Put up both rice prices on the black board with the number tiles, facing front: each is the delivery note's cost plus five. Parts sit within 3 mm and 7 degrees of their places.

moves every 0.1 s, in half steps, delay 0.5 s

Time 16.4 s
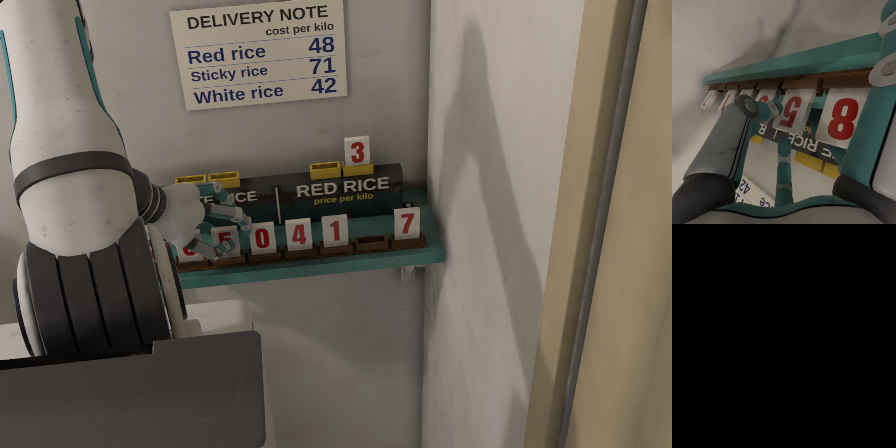C538 R446710513556573540468474591051t500484647i611464630m525534647r475535647l463488646e423570451

Rt500521490
Rt500519490m495494502r504493502
Rm495493501r506492500
Rm494492500r507491499
Rt500501500m493490499r507491499
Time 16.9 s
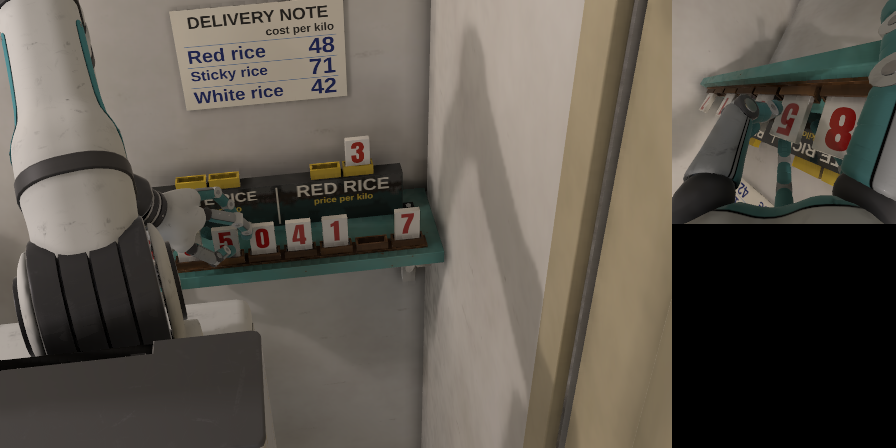C538 R446712513556573540468474591051t500484647i611464630m525534647r475535647l463488646e423572452

Rt500500502m493489497r507490498
Rt500499503m492488496r507489497
Rt500498504
Rm494490496r505490496
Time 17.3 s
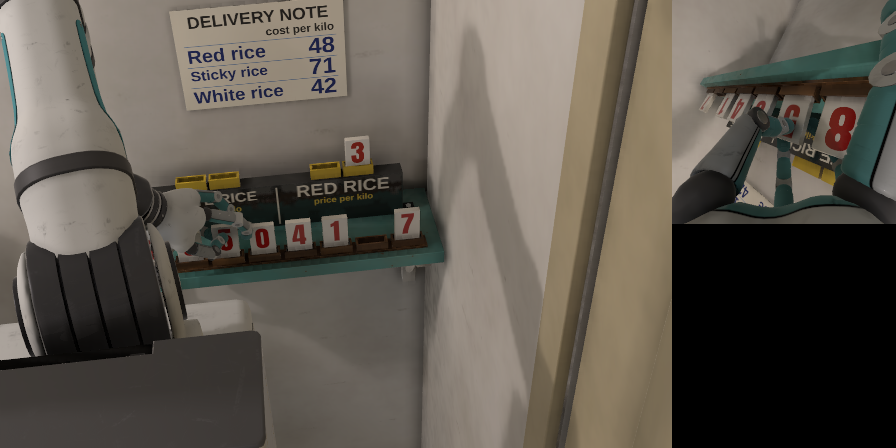C538 R446712513555573540468474591034t500506636i611464630m520528649r480528649l463488646e423572452

Rt500501500m496490496r503491497
hold
R504498499
R504488501
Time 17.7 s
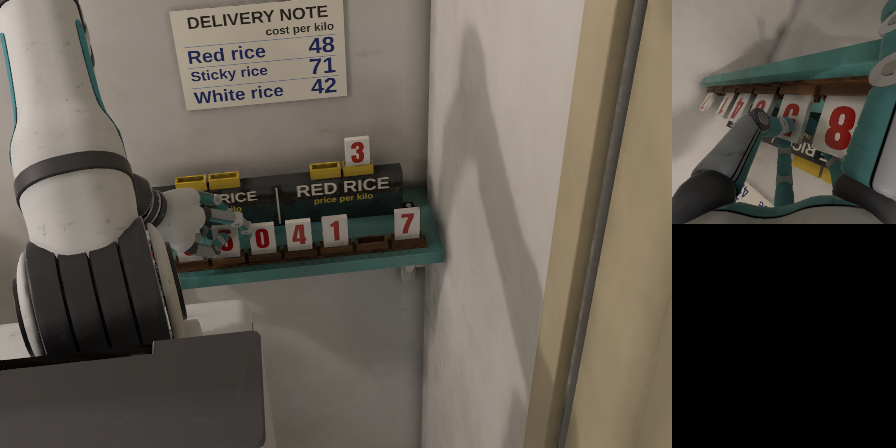C538 R446712513555573541468473591023t500504639i611464630m516522650r484523650l463488646e423571452

R503474501
R501454502
R503436503
R510422505
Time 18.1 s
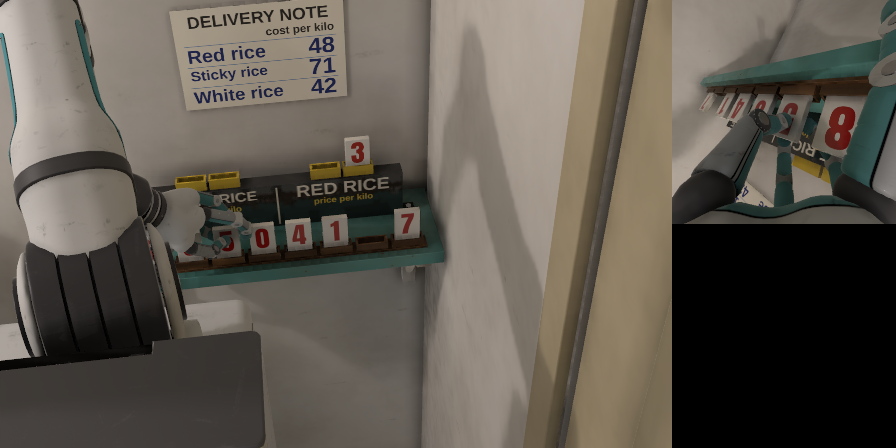C538 R446712513556573540468473591019t500501642i611464630m515521650r485521650l463488646e423571452

R520416508
R539426514
R561444521
R580462526
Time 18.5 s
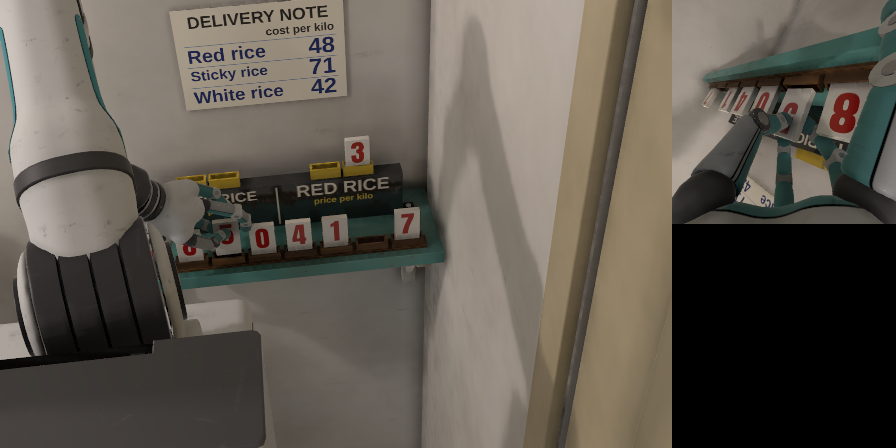C538 R446706514555573540468474591018t500500643i611464630m515520649r485521650l463488646e424567449

R594478530
R603486531
R601488532
R588488538
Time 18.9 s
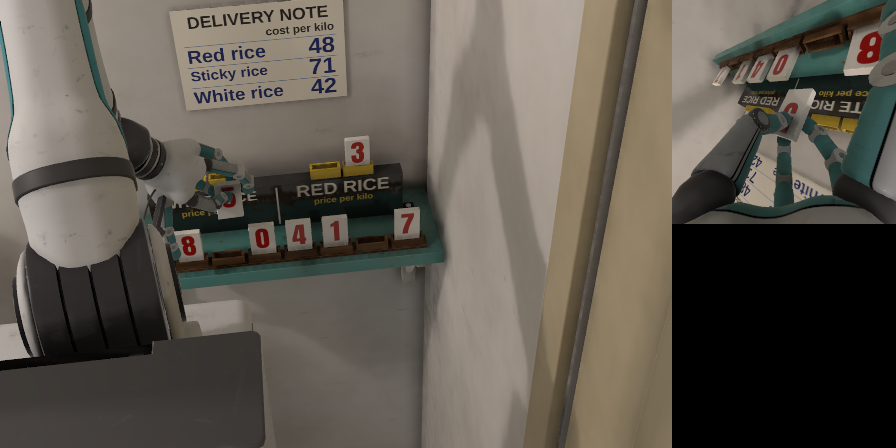C538 R450690516555573541468473591018t500500643i611464630m515520649r485521650l463488646e429556441

R571490549
R545494560
R523498564
R508498550
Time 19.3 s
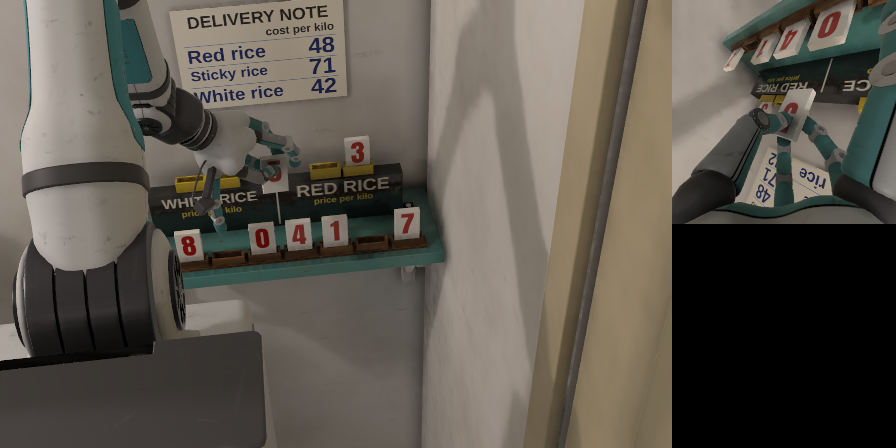C538 R469684523555573540468474591018t500500643i611464630m515520649r485521650l463488646e440554441

R501498532
R499496515
hold
hold
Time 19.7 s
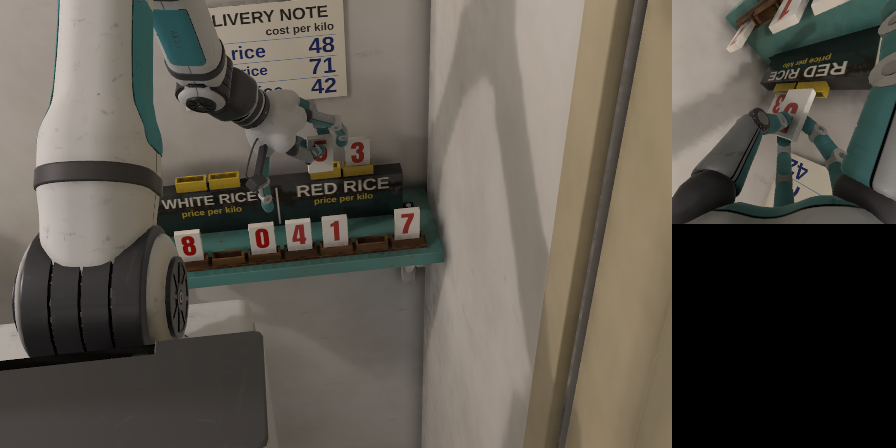C538 R485683533555573540468474591018t500500643i611464630m515520649r485521650l463488646e448557445

hold
R497506497497510497500
R493512498492518495500
R493514498492512496500
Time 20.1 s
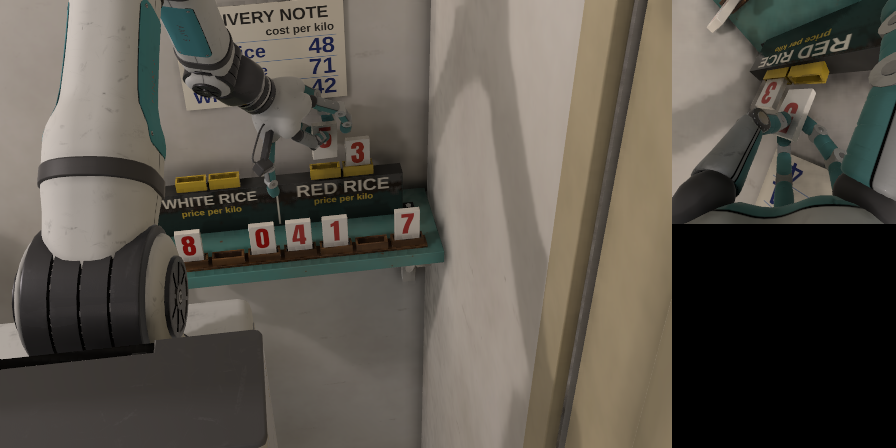C538 R486683542555573540468474591018t500500643i611464630m515520649r485521650l463488646e449561448

R499510496
R502506495
R503506497
R501510497
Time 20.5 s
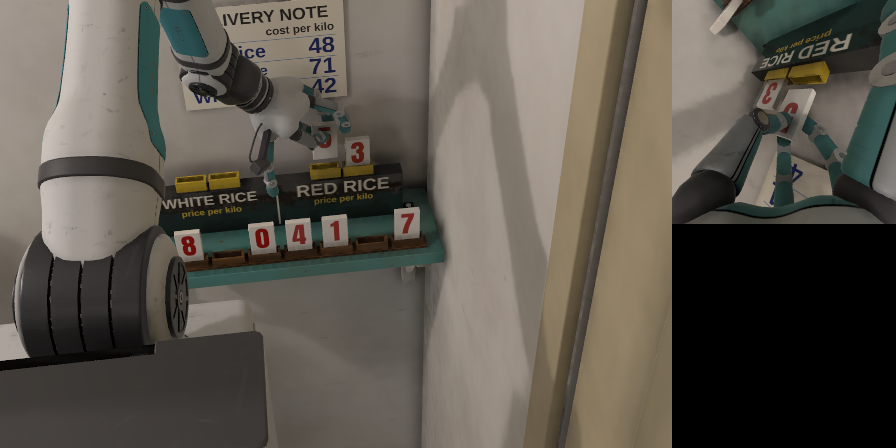C538 R485684542558573536472476593018t500500643i611464630m515520649r485521650l463488646e448562449

R501512497
R501514497
R501516497
R502514499
